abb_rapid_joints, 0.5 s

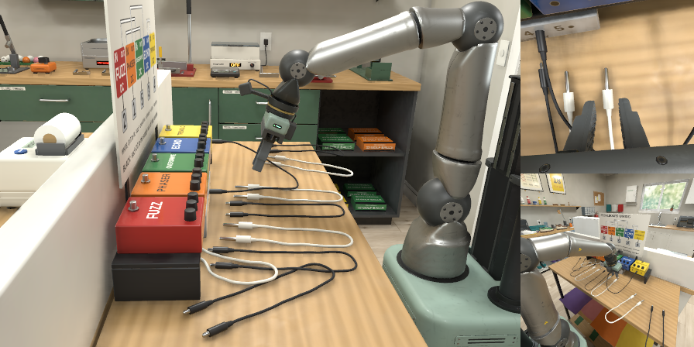R joints 5 -6 0 116 1 50 -2, 463 -36 65, 34 -2 -94, -6 -100 0, 24. Torso joints 335. Camera 536 941 409, -7 -93 -35, -100 7 3
MoveAbsJ [5.5,-5.8,0.2,116.4,1.0,49.6,-2.0], vmax, fine, tool0;
g_MoveTo 23.6;
Set_torso [334.8];

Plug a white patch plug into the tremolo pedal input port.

MoveAbsJ [5.4,-3.7,0.3,119.5,1.0,44.4,-2.1], vmax, fine, tool0;
